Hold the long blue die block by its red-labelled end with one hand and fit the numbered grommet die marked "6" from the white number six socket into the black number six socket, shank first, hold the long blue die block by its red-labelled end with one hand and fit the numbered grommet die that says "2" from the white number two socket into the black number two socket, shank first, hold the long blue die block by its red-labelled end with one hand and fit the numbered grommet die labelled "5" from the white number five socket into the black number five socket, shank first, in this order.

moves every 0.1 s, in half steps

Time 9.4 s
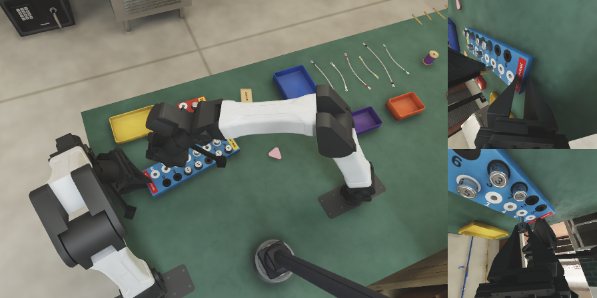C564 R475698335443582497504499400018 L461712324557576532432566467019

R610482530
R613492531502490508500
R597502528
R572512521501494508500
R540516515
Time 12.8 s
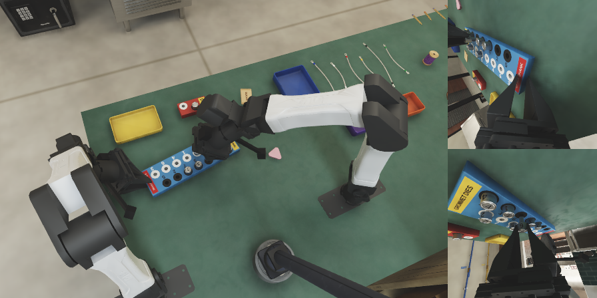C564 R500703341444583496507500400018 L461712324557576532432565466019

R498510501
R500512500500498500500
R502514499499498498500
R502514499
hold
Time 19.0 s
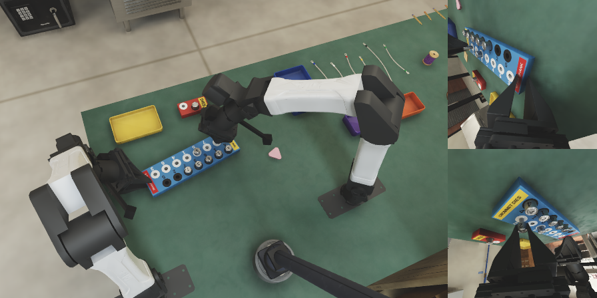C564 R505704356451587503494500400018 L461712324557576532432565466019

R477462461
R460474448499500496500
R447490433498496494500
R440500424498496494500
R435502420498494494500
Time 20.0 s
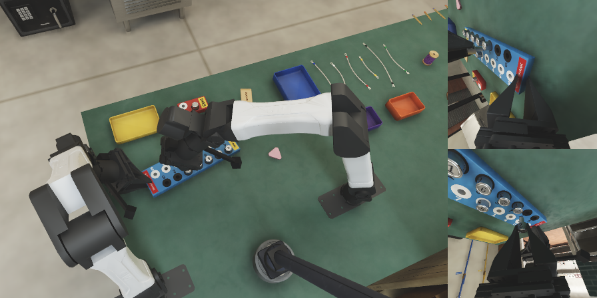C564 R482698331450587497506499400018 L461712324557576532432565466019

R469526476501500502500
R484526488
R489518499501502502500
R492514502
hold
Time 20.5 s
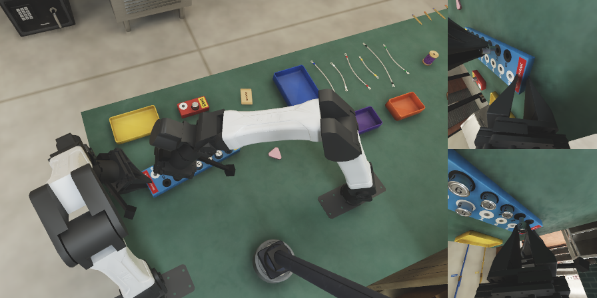C564 R480702327451587496507499400018 L461712324557576532432565466019

hold
hold
hold
R492500507501500502500
R490498509499498504500
R490500509
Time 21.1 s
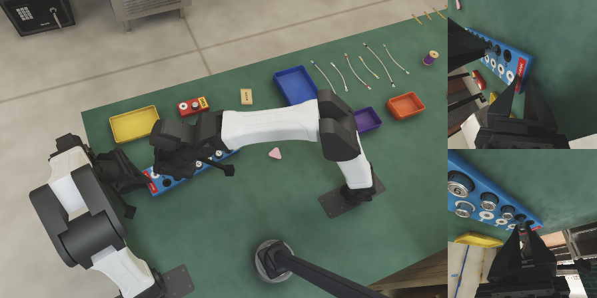C564 R479703328451587496507499400018 L461712324557576532432565466019

R492502507
R492506502
R494508500
R493508498
R493508498
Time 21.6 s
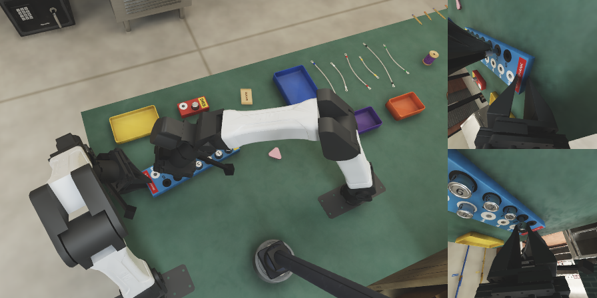C564 R479703329450587496507499400018 L461712324557576532432565466019

R497512499500498500500
R502516499499498498500
R504518499499498496500
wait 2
R505506494499500496500
R503496491
R503494491499502498500
R500496494
R499500496500502500500
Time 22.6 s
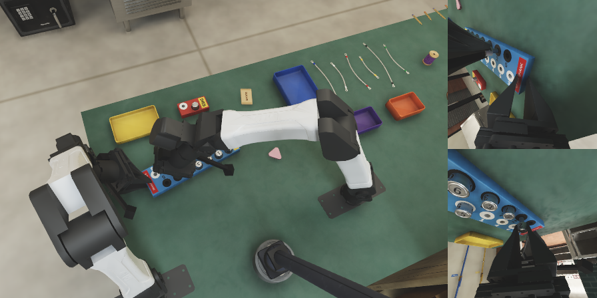C564 R479703328450587495507499400018 L461712324557576532432565466019

R496504499
R496508501
R496510501
R500514500500502500500
R504516501499502498500
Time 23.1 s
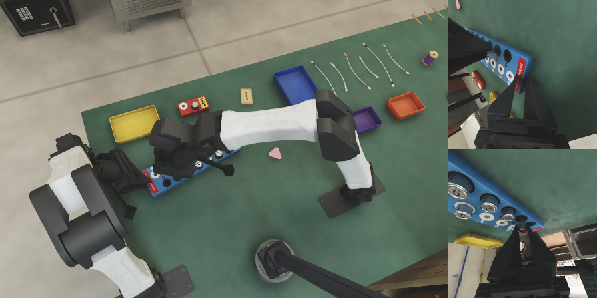C564 R479704328451587496507499400018 L461712324557576532432565466019

R504516499
hold
hold
hold
R501512502
R501516502497500499500
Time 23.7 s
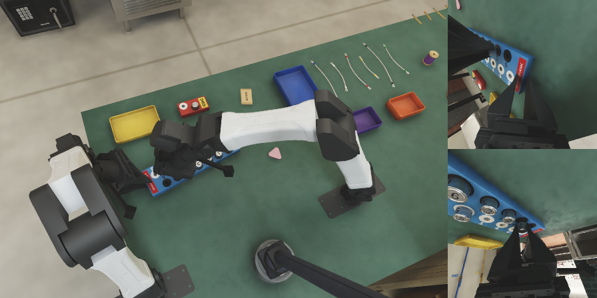C564 R479705328451587496507499400018 L461712324557576532432565466019

R503524503
R508528499498498494500
R516530499497498490500
R522526497498498488500
R512516498498498494500
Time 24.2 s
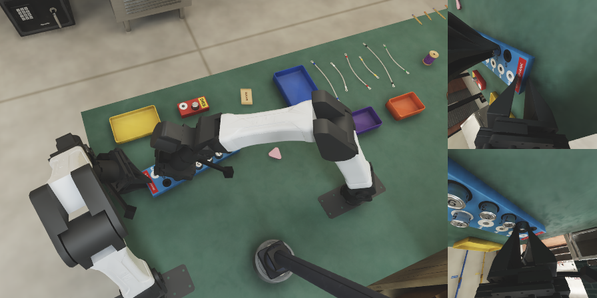C564 R479707328451587495507499400018 L461712324557576532432565466019

R502506499499498498500
R498502501500498500500
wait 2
R502502499499498498513
R504500499499500498500
R506498498
R510494499501500496500
R510484499
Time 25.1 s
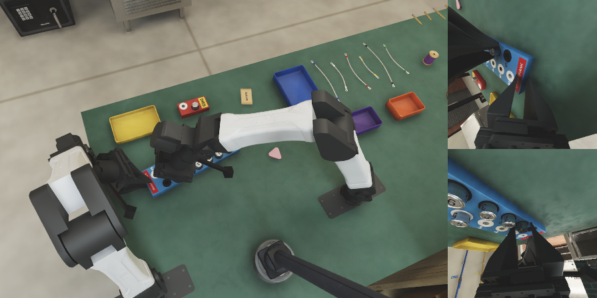C564 R479707328451587495507498400031 L461712324557576532432565466019

R509472501499498496500
R512464511499496498500
R518462524501496502500
R527468546499494504500
R535474564501496508500
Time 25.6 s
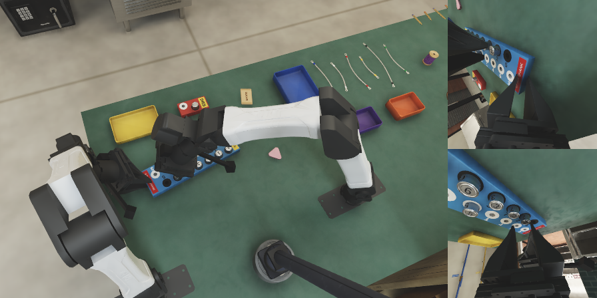C564 R481702331450586495507499400031 L461712324557576532432565466019

R541486577501498508500
R542492579502498508500
R532500569502500508500
R524506555
R515510533502498506500
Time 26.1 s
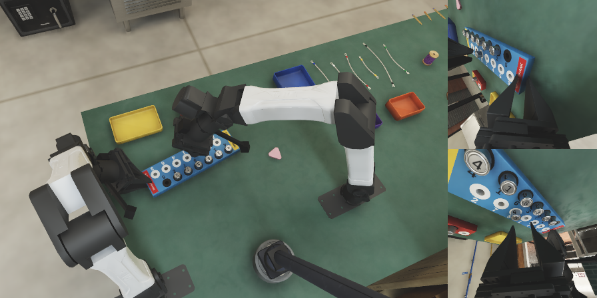C564 R489701345449586497504499400031 L461712324557576532432565466019

R507510515499498504500
hold
R494500500
hold
hold
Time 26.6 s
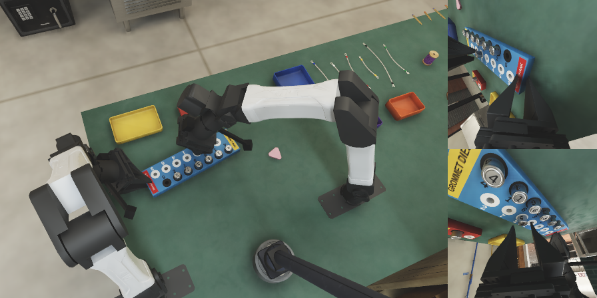C564 R491704348449586497504499400031 L461712324557576532432565466019

hold
R491502497501498504500
R489508497502500506500
R491516497
R493524498501500504500
R494520500
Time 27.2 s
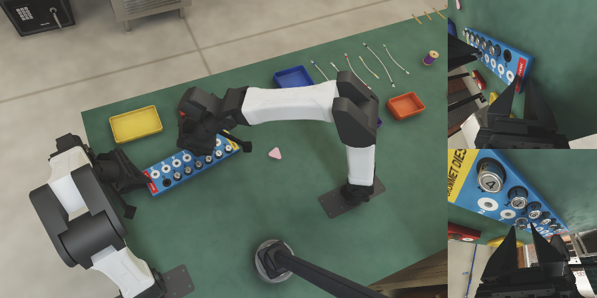C564 R491706347448586497504499400031 L461712324557576532432565466019

R494516500501500502500
hold
hold
R496502501
R496502501501502502469
hold
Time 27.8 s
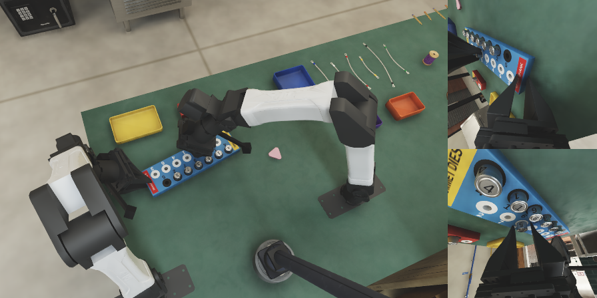C564 R491707347448586497504499400022 L461712324557576532432565466019

hold
R496502501500500500500
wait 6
R502494499499500498500
R508486498499500496500
R510474497
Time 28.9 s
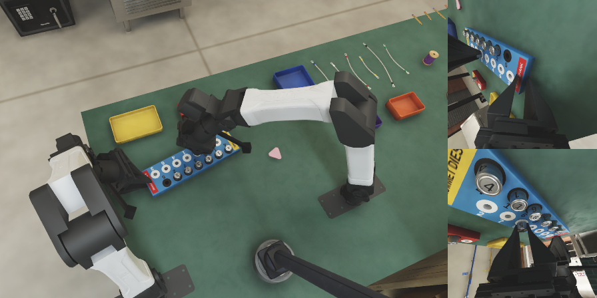C564 R491707347449586497504499400017 L461712324557576532432565466019

R510464493498500494500
R501456483498502494500
R488454468
R465462442498502494500
R447478418498500494500
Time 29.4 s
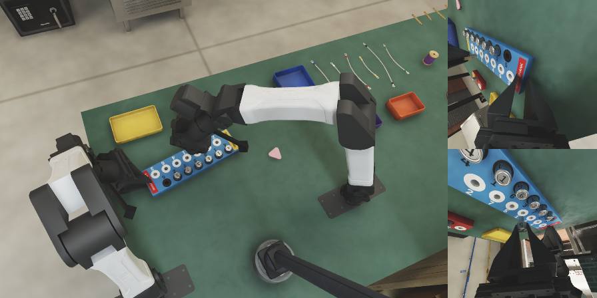C564 R486698342448585496506499400017 L461712324557576532432565466019

R432494404498498494500
R426504400499498496500
R429512414499498498500
R438520431501498502500
R460528460
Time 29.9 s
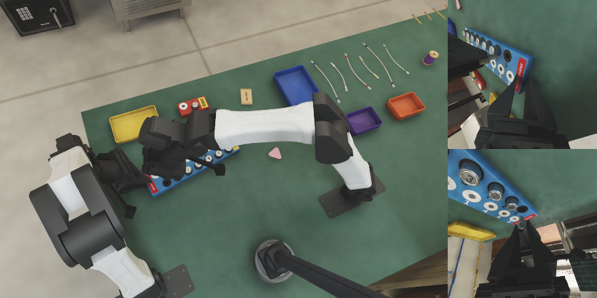C564 R472698325448585493511499401017 L461712324557576532432565466019

R482530483
R492522496500502500500
R494512502
R495508504501502502500
hold
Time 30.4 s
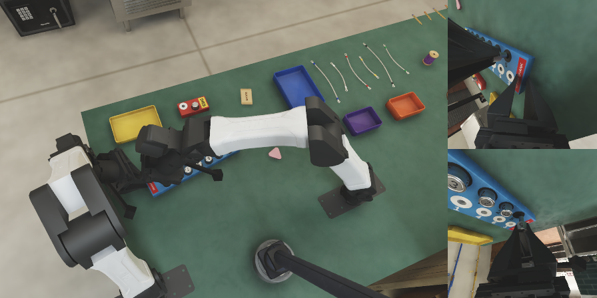C564 R471702323449586493511499401017 L461712324557576532432565466019

hold
R494506508500504500500
R496508514
R497510516
R495508512500504500500
R495508506
